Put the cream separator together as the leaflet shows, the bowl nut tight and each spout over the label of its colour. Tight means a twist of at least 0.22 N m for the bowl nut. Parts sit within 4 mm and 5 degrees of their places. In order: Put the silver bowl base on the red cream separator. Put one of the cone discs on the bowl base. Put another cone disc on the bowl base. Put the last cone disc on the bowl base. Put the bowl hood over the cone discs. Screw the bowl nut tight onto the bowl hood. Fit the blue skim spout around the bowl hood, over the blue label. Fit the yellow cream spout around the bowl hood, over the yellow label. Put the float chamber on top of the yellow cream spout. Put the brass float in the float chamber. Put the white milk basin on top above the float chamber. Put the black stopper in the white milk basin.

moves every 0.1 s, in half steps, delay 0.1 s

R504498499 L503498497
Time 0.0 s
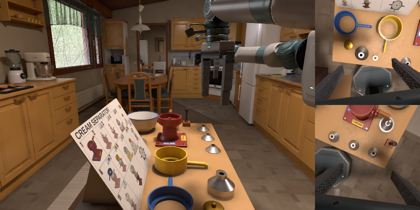C514 R575529534500600500481500598128e627498590 L547533407500600500481500598128e582479331

B504501497
B515503489
L500500498 B529505479
R493500496 B540506472
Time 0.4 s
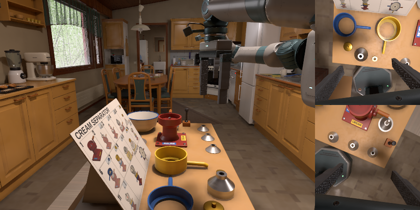C514 R575528535500600500483500599128e626498590 L544532409500600500483500599128e579480331

B544507469
B543507470
B535506475
B523504483
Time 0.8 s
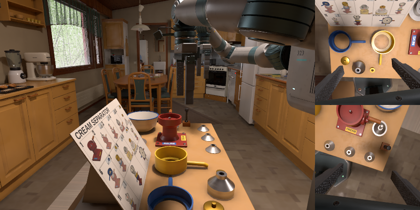C514 R564529538501600500493500600128e623498589 L521534416501600500493500600128e548479336

hold
hold
hold
hold
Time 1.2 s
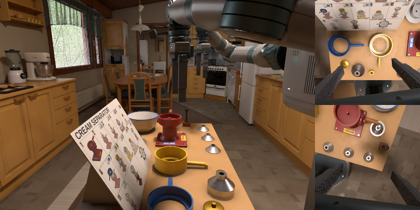C514 R565528540500600500494500600128e623497589 L521533418500600500494500600128e545479337

hold
hold
hold
hold
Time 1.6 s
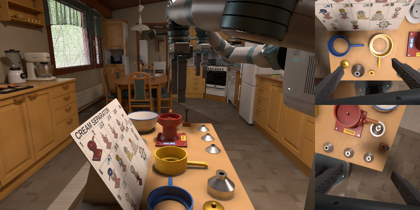C514 R564529539500600500494500600128e622498589 L520534417500600500494500600128e545480337

hold
hold
hold
L501498497
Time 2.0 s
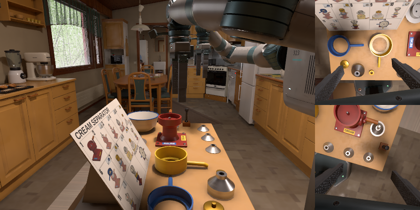C514 R564529539500600500494500600128e622498589 L520533417500600500494500600128e545479337

R504490499e496496500 L504490499e499494503
R504476499e496482500 L504476499e499480503
R504460499e496466500 L504460499e499464503
R503446497e493456498 L503446497e499450503
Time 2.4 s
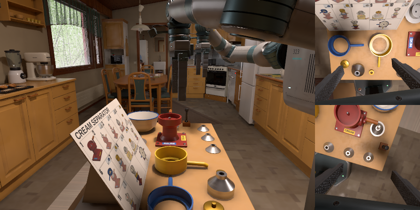C514 R564526539500600500494500600128e622496589 L520530417500600500494500600128e545477337

R503432497e487452499 L503434497e500440504
R501430497e488448498 L501430497e500438504
R501430497e490444497 L502432499e500438504
R501436497e493444498 L502436499e500442504
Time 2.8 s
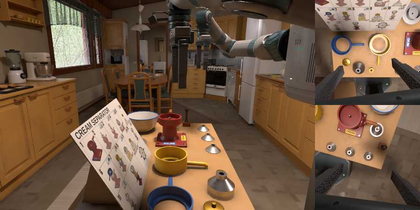C514 R564517539500600500494500600128e622489588 L520521417500600500494500600128e545469337

R502442499e496448500 L504442499e500446504
R504448499e496454500 L503448497e499452503
R504448499e496454500 L503448497e499452503
R503446497e496452500 L501448497e499452503
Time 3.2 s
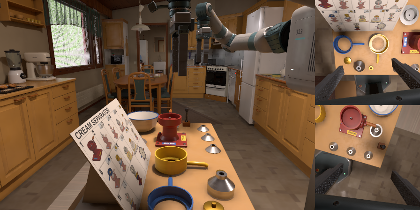C514 R564508539500600500494500600128e621480588 L520512417500600500494500600128e545460337

R501446497e496452500 L502448499e497452503
R501444497e496450500 L504446499e497448503
R504442499e496448500 L504442499e499444503
R504444499e497450499 L504444499e499446503
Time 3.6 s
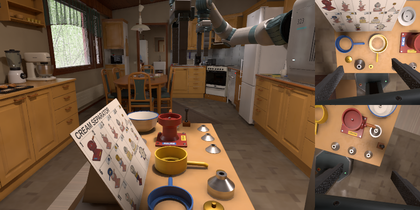C514 R564498539500600500494500600128e621470588 L520503418500600500494500600128e545450337

R504454499e503448501 L503454497e499454503
R503470497e504460500 L503470497e497468503
hold
hold
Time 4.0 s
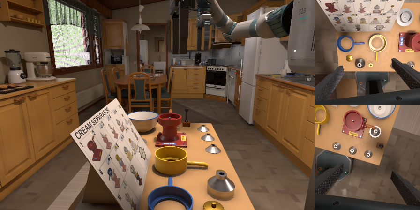C514 R564493539500600500494500600128e622463588 L520497417500600500494500600128e545444337

hold
hold
hold
R497514503501500502460
R490538506500498504460
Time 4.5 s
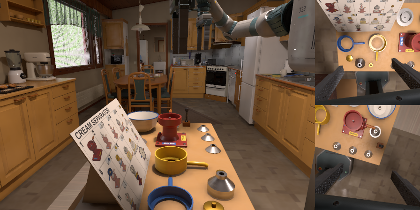C514 R564493539500600500494500600128e623461589 L520497417500600500494500600128e545443337

R477572513499496509460
R466600518498494512460
R459620523498494516466
R456630524498494516500
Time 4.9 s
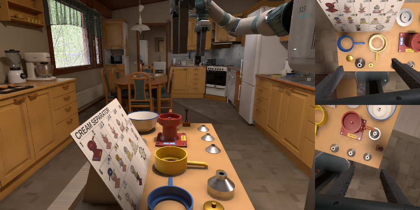C514 R560505541497600499492501600048e632454589 L520497417500600500494500600128e545443337

R455634527498494518500
R455636527498494518500
R454636525498494518500
R454636525498494518500
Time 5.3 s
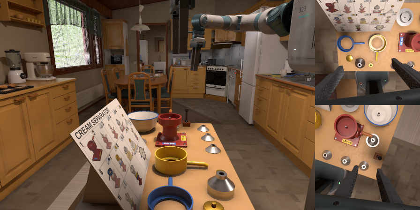C514 R553524545490599498489501599048e634451589 L520497417500600500494500600128e545443337

R454636525498494518500
R454636525499494520500
R451636522499494520500
R447632519499494520500
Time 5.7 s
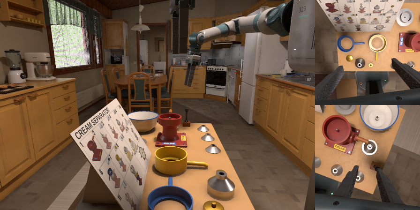C514 R545546549481598496486501599048e631456589 L520497417500600500494500600128e545443337

R442626506499494520500
R441616498499494520500
R456598492
R474576493
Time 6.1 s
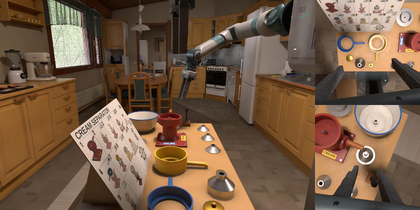C514 R535569551471595494482501598048e625470589 L520497417500600500494500600128e545443337

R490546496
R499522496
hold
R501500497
